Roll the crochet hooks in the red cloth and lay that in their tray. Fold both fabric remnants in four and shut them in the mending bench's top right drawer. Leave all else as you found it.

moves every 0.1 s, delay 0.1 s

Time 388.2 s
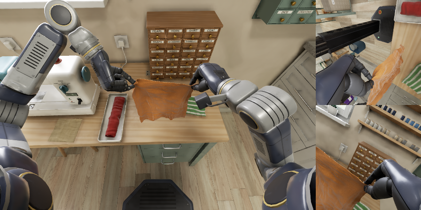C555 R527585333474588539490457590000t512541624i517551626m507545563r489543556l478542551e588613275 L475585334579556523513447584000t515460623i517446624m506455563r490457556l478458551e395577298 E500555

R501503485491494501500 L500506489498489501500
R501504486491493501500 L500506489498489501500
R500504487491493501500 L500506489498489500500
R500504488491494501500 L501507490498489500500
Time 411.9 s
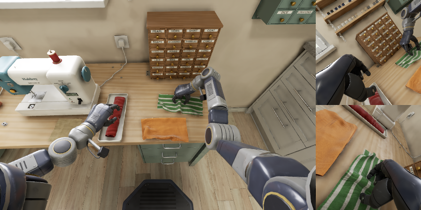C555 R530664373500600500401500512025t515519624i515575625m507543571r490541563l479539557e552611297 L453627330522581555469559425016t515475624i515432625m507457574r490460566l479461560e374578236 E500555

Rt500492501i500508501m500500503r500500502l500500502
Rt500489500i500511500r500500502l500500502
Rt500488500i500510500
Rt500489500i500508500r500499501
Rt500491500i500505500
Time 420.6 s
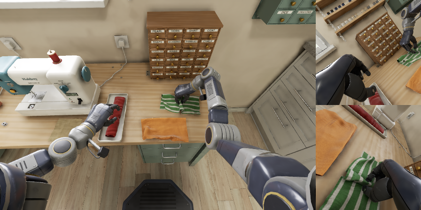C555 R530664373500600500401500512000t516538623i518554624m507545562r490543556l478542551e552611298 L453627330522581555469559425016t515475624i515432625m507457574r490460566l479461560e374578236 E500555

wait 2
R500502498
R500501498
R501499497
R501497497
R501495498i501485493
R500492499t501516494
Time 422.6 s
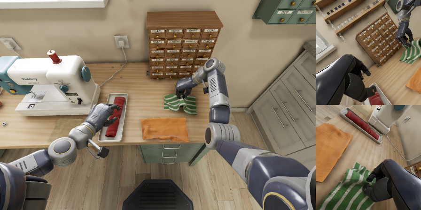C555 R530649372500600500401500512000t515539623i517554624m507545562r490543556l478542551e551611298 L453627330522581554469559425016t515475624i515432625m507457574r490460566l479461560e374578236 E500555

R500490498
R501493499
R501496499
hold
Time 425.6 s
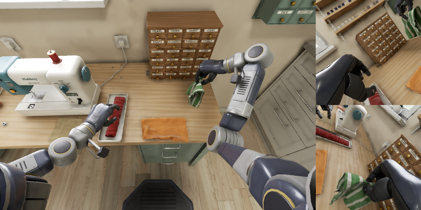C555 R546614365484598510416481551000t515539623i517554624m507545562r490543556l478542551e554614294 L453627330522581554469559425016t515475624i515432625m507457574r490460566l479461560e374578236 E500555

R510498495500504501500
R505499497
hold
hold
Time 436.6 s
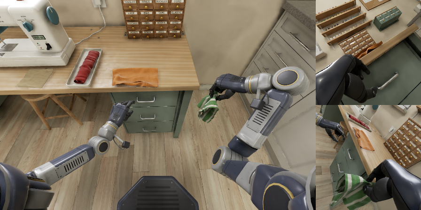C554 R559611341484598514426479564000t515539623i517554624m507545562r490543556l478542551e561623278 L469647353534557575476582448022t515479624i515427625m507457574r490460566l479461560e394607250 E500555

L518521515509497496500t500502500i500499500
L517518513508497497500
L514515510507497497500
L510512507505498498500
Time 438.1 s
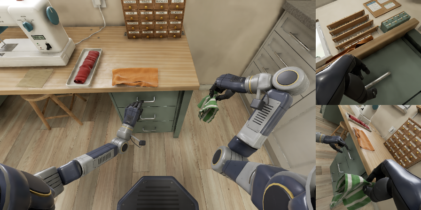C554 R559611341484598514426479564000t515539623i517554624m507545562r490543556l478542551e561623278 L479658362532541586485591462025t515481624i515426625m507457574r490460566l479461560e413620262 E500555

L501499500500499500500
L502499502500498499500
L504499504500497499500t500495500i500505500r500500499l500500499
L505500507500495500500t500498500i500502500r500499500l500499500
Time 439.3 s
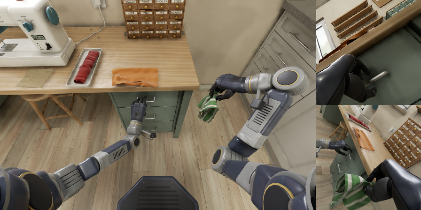C554 R559611341484598514426479564000t515539623i517554624m507545562r490543556l478542551e561623278 L484660371518541590492591460020t515477624i515429625m507457574r490460567l479461560e426625265 E500555

L501502506l500500499
L500501503
L500500501
hold
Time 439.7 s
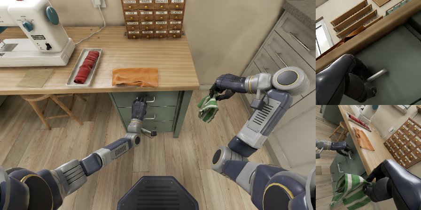C554 R559611341484598514426479564000t515539623i517554624m507545562r490543556l478542551e561623278 L484661373518541590492591460020t515478624i515429625m507457574r490460567l478461559e428625268 E500555

hold
hold
Lt500496500i500505500
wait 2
Lt500501500i500501500r500500499
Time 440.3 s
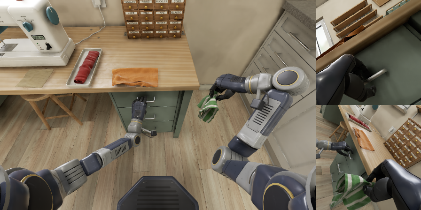C554 R559611341484598514426479564000t515539623i517554624m507545562r490543556l478542551e561623278 L484661373518541590492591460016t515475624i515432625m507457574r490460567l478461559e428625269 E500555

Lt501493499i501508498m500500499r500500498
Lt500499500i500501500m500500501r500500499
Lt500495499i500506499m499500500
Lt501488497i502512497m500500497r500499498l501499498
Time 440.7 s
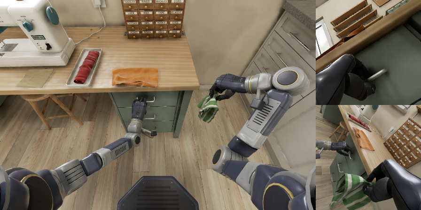C554 R559611341484598514426479564000t515539623i517554624m507545562r490543556l478542551e561623278 L484661373518541590492591460010t515471624i516437625m507457574r490460565l478461559e428625269 E500555

Lt500498501i500503501m500500501r500500501l501500500
Lt499500502m500500501l500500501
Lt499502501i499498501
Lt501487496i502513495m500500498r500500498l500500499
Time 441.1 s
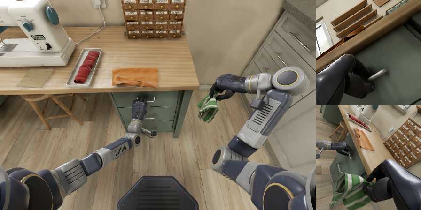C554 R559611341484598514426479564000t515539623i517554624m507545562r490543556l478542551e561623278 L484661373518541590492591460004t515468624i516441626m506457574r490460566l479461559e428625269 E500555

Lt500497500i500503500m500500501r499500500l501500500
Lt500501501i500500501m500500501r500500501
Lt500499500i500498501r500500501l500500501
Lt502481493i503516493m500500498r500499498l500500498
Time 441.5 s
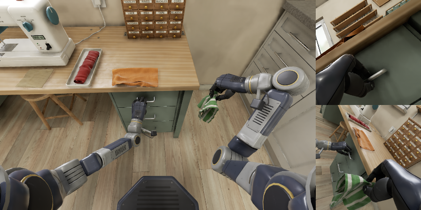C554 R559611341484598514426479564000t515539623i517554624m507545562r490543556l478542551e561623278 L484661373518541590492591460000t515464624i516445625m506457574r490460566l479461559e428625269 E500555

Lt504469486i506528485m500500497r500500497
Lt504468484i505527484m500500497r500500497l501500497
Lm500500497r500500497l501499497
Lm500500497r500500497
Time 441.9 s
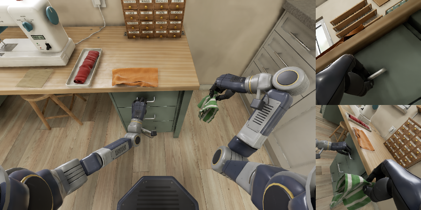C555 R559611341484598514426479564000t515539623i517554624m507545562r490543556l478542551e561623278 L484662373518541589492591460000t515459623i517451623m506457571r490460563l479461557e428625269 E500555

Lm500500497r500500497l500500498
Lt504470484m500500497r500500497l500500498
hold
Lm500500497r500499497l500499498
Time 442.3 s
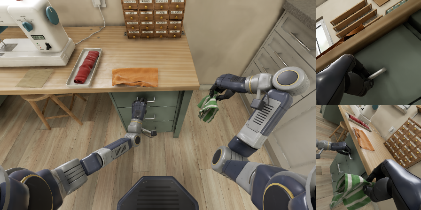C555 R559611341484598514426479564000t515539623i517554624m507545562r490543556l478542551e561623278 L484662373518541589492591460000t515459623i518451623m506457567r490460559l479460554e428625269 E500555

hold
Lm500500497l500499498
hold
Li505525485m500499498r499499499l500499499
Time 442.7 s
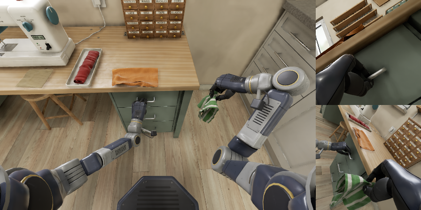C555 R559611341484598514426479564000t515539623i517554624m507545562r490543556l478542551e561623278 L484662373518541589492591460000t515459623i518451623m506457564r490459557l478459552e428625269 E500555

hold
L500497497
L500497495i505526484m500499500r500498499
L500496492
L500496490
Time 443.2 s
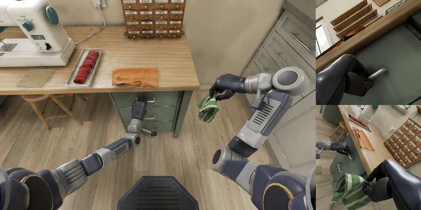C555 R559612341484598514426479564000t515539623i517554624m507545562r490543556l478542551e561623278 L484662373517541589492591460000t515459623i518451623m506455563r490457556l478458551e428625268 E500555

L500497490
L500497491
L500496491
L500497491
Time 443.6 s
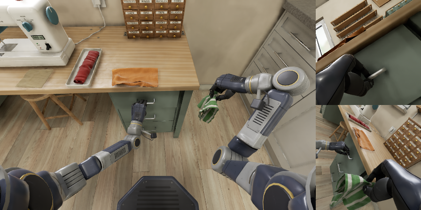C555 R559611341484598514426479564000t515539623i517554624m507545562r490543556l478542551e561623278 L484662370517541589492591460000t515459623i518451623m506455563r490457556l478458551e427625265 E500555

L500497491
L500496491
L500496490
L499497490
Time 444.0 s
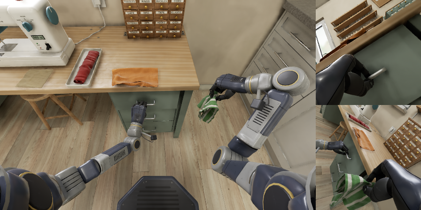C555 R559612341484598514426479564000t515539623i517554624m507545562r490543556l478542551e561623278 L484662368517541589492591460000t516459623i518451623m506455563r490457556l478458551e427626263 E500555

L499497491
L499497491
L499497491
L499497491
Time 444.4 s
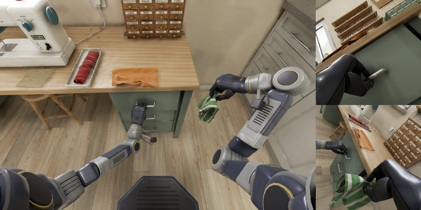C555 R559612341484598514426479564000t515539623i517554624m507545562r490543556l478542551e561623278 L484662365518541589492591460000t516459623i518451623m506455563r490457556l478458551e427626260 E500555

L499497491
L499497491
L499497492
L499497492
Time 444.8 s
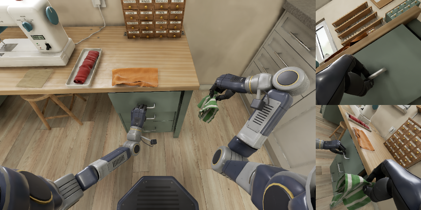C555 R559612341484598514426479564000t515539623i517554624m507545562r490543556l478542551e561623278 L484662362518541589492591460000t516459623i518451623m506455563r490457556l478458551e427627257 E500555

L499497491
L499497491
L499497491
L499497491
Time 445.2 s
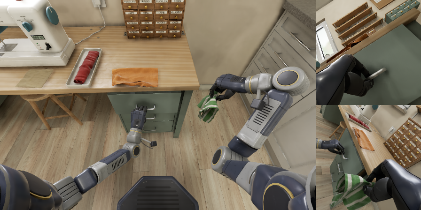C555 R559612341484598514426479564000t515539623i517554624m507545562r490543556l478542551e561623278 L484662360518541589492591460000t516459623i518451623m506455563r490457556l478458551e426627255 E500555

L498497491
L498497492
L498497492
L498497492
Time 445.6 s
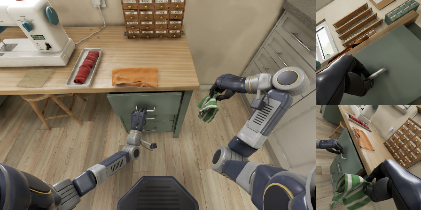C555 R559612341484598514426479564000t515539623i517554624m507545562r490543556l478542551e561623278 L484662357518541589492591460000t516459623i518451623m506455563r490457556l478458551e425627253 E500555

L498497491
L498497491
L498497492
L498497492
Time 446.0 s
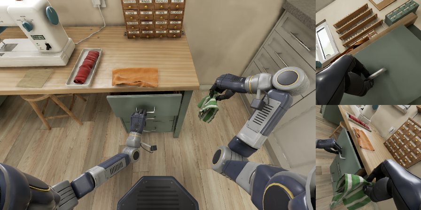C555 R559612341484598514426479564000t515539623i517554624m507545562r490543556l478542551e561623278 L484662355518541589492591460000t516459623i518451623m506455563r490457556l478458551e424627252 E500555

L498497491
L498497491
L498497492
L497497492
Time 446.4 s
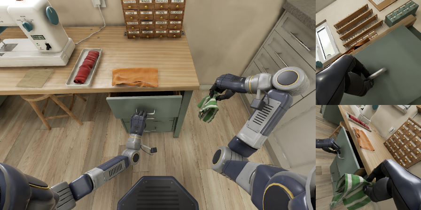C555 R559612341484598514426479564000t515539623i517554624m507545562r490543556l478542551e561623278 L484662352518541589492591460000t516459623i518451623m506455563r490457556l478458551e423626251 E500555

L497497491
L497497491
L497497492
L498497492
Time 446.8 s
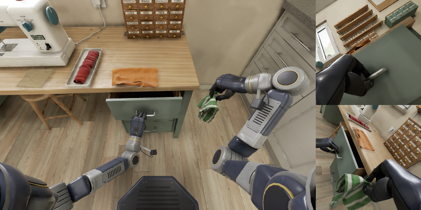C555 R559612341484598514426479564000t515539623i517554624m507545562r490543556l478542551e561623278 L484662350518541589492591460000t516459623i518451623m506455563r490457556l478458551e421626251 E500555

L497497492
L497497491
L497497491501499500500
L497497491
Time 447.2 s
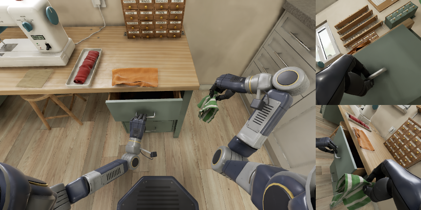C555 R559612341484598514426479564000t515539623i517554624m507545562r490543556l478542551e561623278 L484662347518541589492591460000t516459623i518451623m506455563r490457556l478458551e420625250 E500555

L497497492
L497497492
L497497491
L497497491
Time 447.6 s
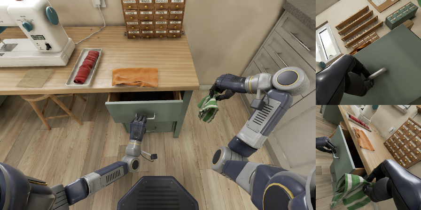C555 R559612341484598514426479564000t515539623i517554624m507545562r490543556l478542551e561623278 L484662345517541590493591460000t516459623i518451623m506455563r490457556l478458551e419625250 E500555

L497497491500499500500
L497497492
L497497492
L497497491
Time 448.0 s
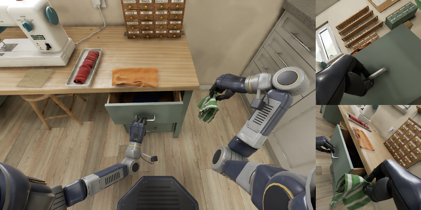C555 R559612341484598514426479564000t515539623i517554624m507545562r490543556l478542551e561623278 L484662342517541590493591460000t516459623i518451623m506455563r490457556l478458551e418625249 E500555

L497497491
L498497491501499500500
L498497491
L497497491
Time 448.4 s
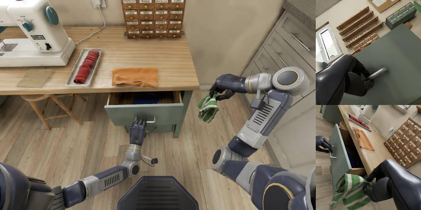C555 R559612341484598514426479564000t515539623i517554624m507545562r490543556l478542551e561623278 L484662340516541590493591460000t516459623i518451623m506455563r490457556l478458551e418624249 E500555

L497497492
L498497492
L498497491
L497497491
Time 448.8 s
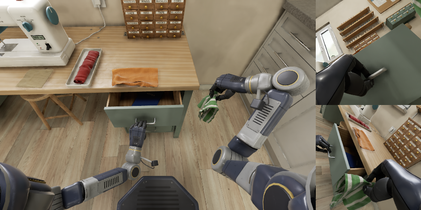C555 R559612341484598514426479564000t515539623i517554624m507545562r490543556l478542551e561623278 L484662338516541590493591460000t516459623i518451623m506455563r490457556l478458551e417624249 E500555

L497497491500499500500
L498497491
L498497491
L498497491
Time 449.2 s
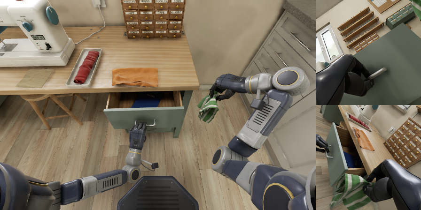C555 R559612341484598514426479564000t515539623i517554624m507545562r490543556l478542551e561623278 L484662335515541590493591460000t516459623i518451623m506455563r490457556l478458551e415623253 E500555

L498497492501499500500
L499496494
hold
hold
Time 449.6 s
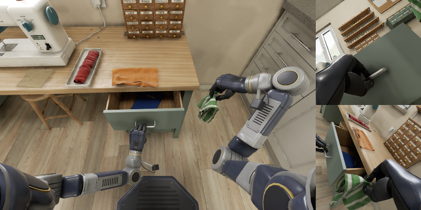C555 R559612341484598514426479564000t515539623i517554624m507545562r490543556l478542551e561623278 L484662333514541590493591460000t516459623i518451623m506455563r490457556l478458551e414621259 E500555

Le498489536
hold
B498500500
Li505526484 B496500500
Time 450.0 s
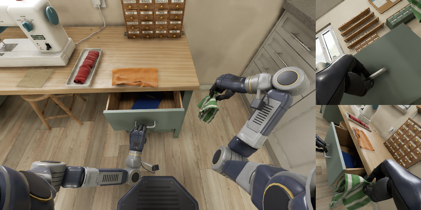C555 R559612341484598514426479564000t515539623i517554624m507545562r490543556l478542551e561623278 L485662333515540590493591460000t516459623i518452623m506455563r490457556l478458551e414619268 E500555

B494500500
Lt503469484 B493500500
B492500500
B491500500
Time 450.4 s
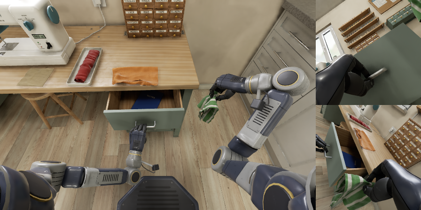C556 R561616340484598514426479564000t515539623i517554624m507545562r490543556l478542551e562628278 L486667332514540590493591460000t516459623i518451623m506455563r490457556l478458551e416624267 E500555

B490500500
B489500500
B487500500
B486500500
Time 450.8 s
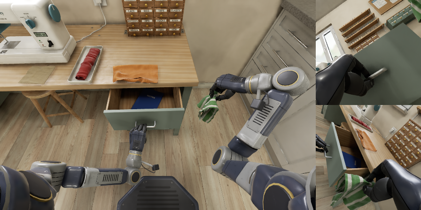C556 R557615338484598514425479563000t515539623i517554624m507545562r490543556l478542551e560626276 L483665330513540590494591460000t516459623i518451623m506455563r490457556l478458551e413622264 E500555

B486500500
B485499500
L497497497 B485499500
B484500500
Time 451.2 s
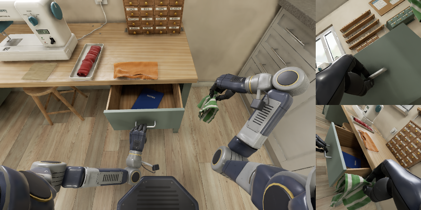C555 R555611339484598514425479563000t515539623i517554624m507545562r490543556l478542551e557622277 L480661331514540590494591460000t516459623i518451623m506455563r490457556l478458551e410618266 E500555

B484500500
B483500501
B483500501
B483500500
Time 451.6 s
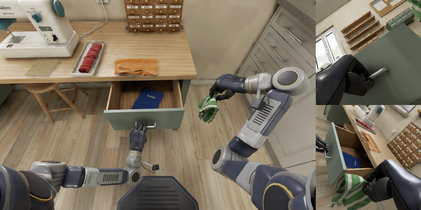C555 R557613337484598514425479563000t515539623i517554624m507545562r490543556l478542551e559624275 L483663329513540590494591460000t517459623i518451623m506455563r490457556l478458551e413620263 E500555

B484499500
B484499500
B484500500
B484500500
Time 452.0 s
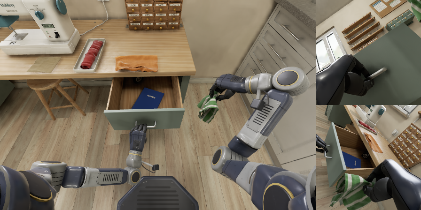C556 R558614339484598513425479562000t515539623i517554624m507545562r490543556l478542551e561625276 L484664329513540591494591460000t517459623i518451623m506455563r490457556l478458551e414621263 E500555

B485500500
B486500500
B487500500
B488500500
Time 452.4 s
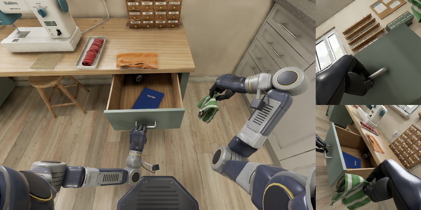C556 R558611336484598514426479564000t515539623i517554624m507545562r490543556l478542551e560622274 L484661329514540590493591460000t517459623i518451623m506455563r490457556l478458551e413618264 E500555

Li506527483 B489500500
B490500500
B491500500
B492500500
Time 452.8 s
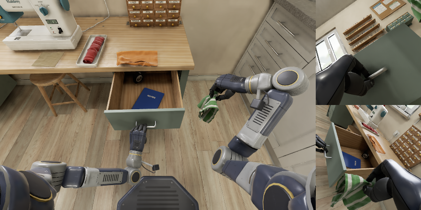C555 R561611339484598514426479563000t515539623i517554624m507545562r490543556l478542551e563622277 L486661331514541590494591460000t517459623i517451623m506455563r490457556l478458551e416618266 E500555

B493500500
B494499500
B496500500
hold
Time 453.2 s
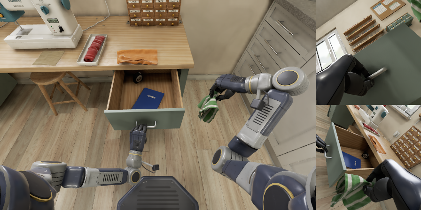C555 R558611341484598514425479562000t515539623i517554624m507545562r490543556l478542551e561622279 L484661332513540591494591460000t517459623i517451623m506455563r490457556l478458551e414619266 E500555

B499500500
hold
hold
hold
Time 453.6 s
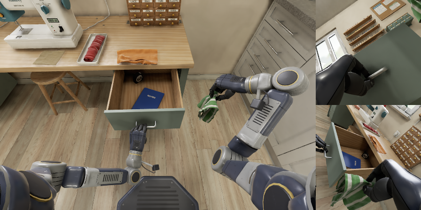C555 R558611342484598514425479562000t515539623i517554624m507545562r490543556l478542551e561622279 L484661333513541591494591460000t517459623i517451623m506455563r490457556l478458551e414619266 E500555

hold
L499499499
hold
hold
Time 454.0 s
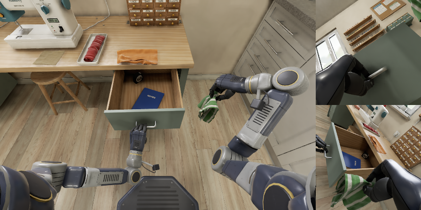C555 R558611342484598514425479562000t515539623i517554624m507545562r490543556l478542551e561622279 L484662333513540591494592460000t516459623i517451623m506455563r490457556l478458551e415619266 E500555

hold
Lt500492498i501503499m500502510r500503509l501503508
Lt502480492i503516492m500502508r500503507l501502506
Lt504468483i506527483m500500503r500501503l501501502
